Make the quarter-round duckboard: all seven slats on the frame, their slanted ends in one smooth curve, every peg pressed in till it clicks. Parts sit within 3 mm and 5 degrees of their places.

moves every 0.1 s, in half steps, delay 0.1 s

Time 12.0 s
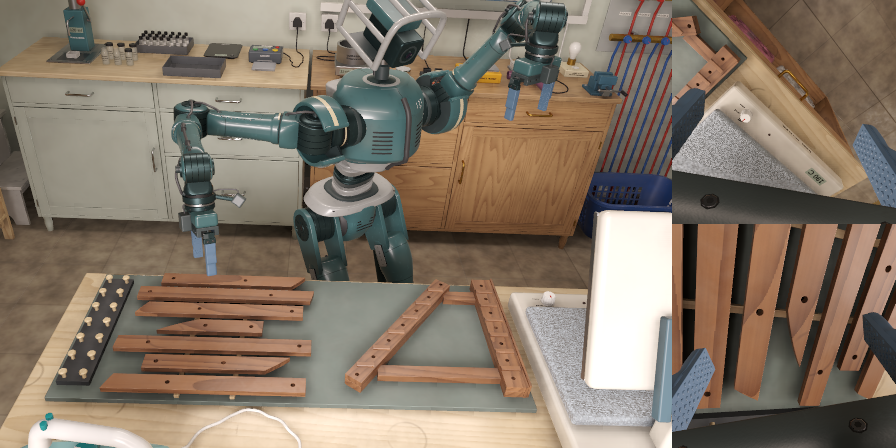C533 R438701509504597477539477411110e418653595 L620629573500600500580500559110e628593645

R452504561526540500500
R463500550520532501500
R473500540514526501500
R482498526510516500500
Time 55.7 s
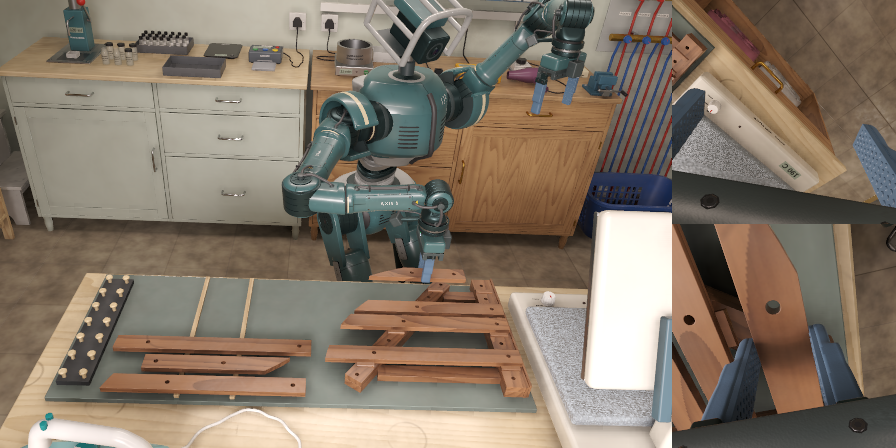C533 R570718530499600501498499600037e495667531 L638629585500600500580500560110e646594656

R567516522
R544512515
R528508510
R515504504
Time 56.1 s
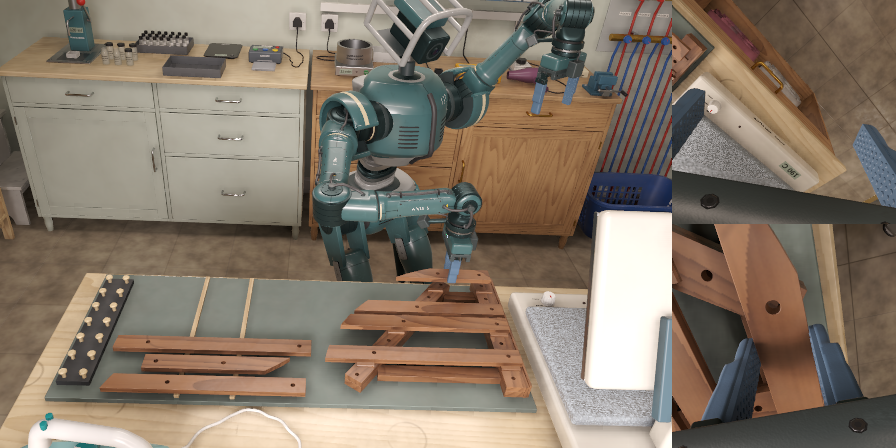C533 R585722535499600501498499600037e510670529 L639629585500600500580500560110e646594656

R507502501
hold
R500500500
hold
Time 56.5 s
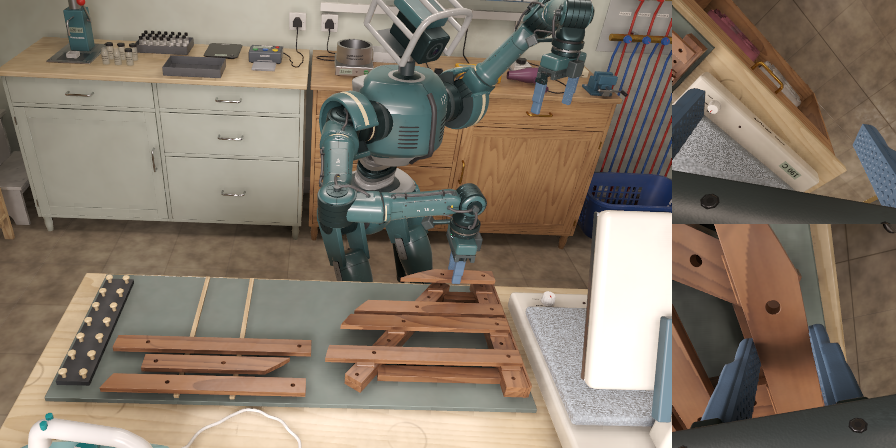C533 R587722535499600501498499600037e512671529 L639629585500600500580500560110e646594656

hold
R500508500
R502514501499500502500
R502520501e500500500
R500520500
R500516500
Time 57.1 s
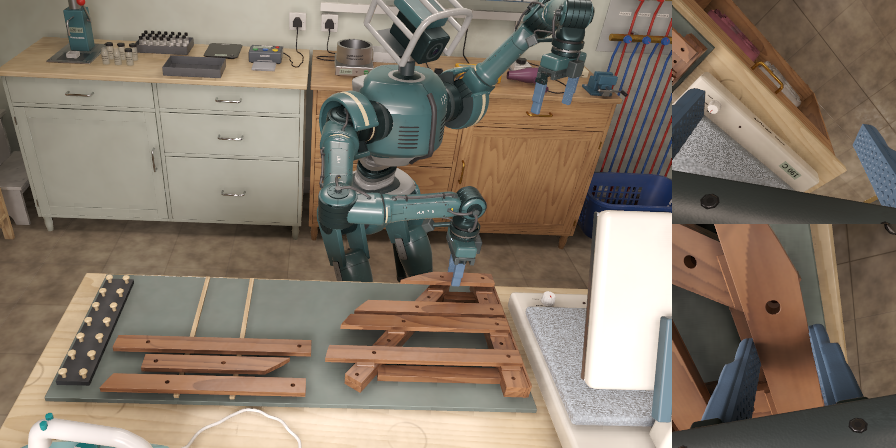C533 R587725536499600501497499600037e512671529 L639629585500600500580500560110e646593657

R502510501
R503506500
R500504500
hold
